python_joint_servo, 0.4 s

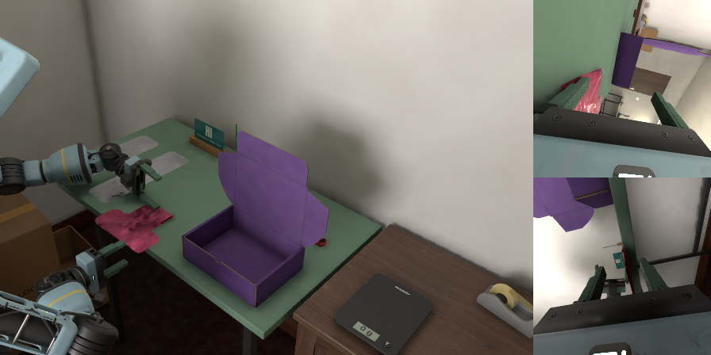R joints 84 21 -112 108 -46 -81 17, 482 14 8, 94 35 -3, -2 -3 -100, 59. L joints 63 29 -23 73 -70 59 14, 639 173 68, 38 -91 -18, 6 -17 98, 110. Torso joints 375. Base. Camera 279 -1079 1000, 42 71 -56, 87 -48 5
right.servo_j([1.458, 0.361, -1.956, 1.882, -0.804, -1.410, 0.293])
right.gripper.move(0.059)
left.servo_j([1.093, 0.508, -0.405, 1.277, -1.220, 1.027, 0.241])
left.gripper.move(0.110)
torso.move(0.375)
base.move(0.000, 0.000, 0.000)

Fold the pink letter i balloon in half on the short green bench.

right.servo_j([1.489, 0.330, -1.937, 1.804, -0.763, -1.355, 0.322])
left.servo_j([1.092, 0.508, -0.405, 1.277, -1.219, 1.028, 0.241])
